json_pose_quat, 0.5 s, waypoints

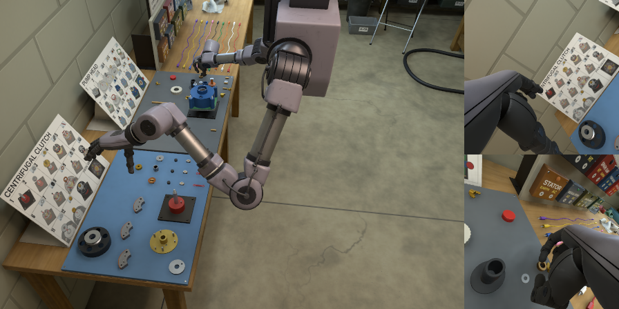R 475 -614 50, 0 0 -100, 62 -78 0, 10, tips 15 29 108, 22 64 109, 5 44 74, -11 40 66, -27 37 59. L 522 386 388, 26 20 -94, -95 24 -21, 96, tips 15 12 123, 26 -105 124, 5 -106 125, -16 -106 122, -40 -102 103. Base. Camera 68 1139 1213, 10 -71 -70, -99 -13 0
{"right": {"position": [0.475, -0.614, 0.050], "rotation": [0.002, -0.944, -0.330, 0.000], "gripper": 0.010, "thumb": [0.015, 0.029, 0.108], "index": [0.022, 0.064, 0.109], "middle": [0.005, 0.044, 0.074], "ring": [-0.011, 0.040, 0.066], "little": [-0.027, 0.037, 0.059]}, "left": {"position": [0.522, 0.386, 0.388], "rotation": [0.168, -0.616, 0.770, -0.004], "gripper": 0.096, "thumb": [0.015, 0.012, 0.123], "index": [0.026, -0.105, 0.124], "middle": [0.005, -0.106, 0.125], "ring": [-0.016, -0.106, 0.122], "little": [-0.040, -0.102, 0.103]}, "base": [0.000, 0.000, 0.000]}

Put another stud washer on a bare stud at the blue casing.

{"right": {"position": [0.474, -0.614, -0.003], "rotation": [0.001, -0.944, -0.330, 0.000], "thumb": [0.016, 0.029, 0.108], "middle": [0.005, 0.043, 0.073]}, "left": {"position": [0.523, 0.386, 0.388]}}
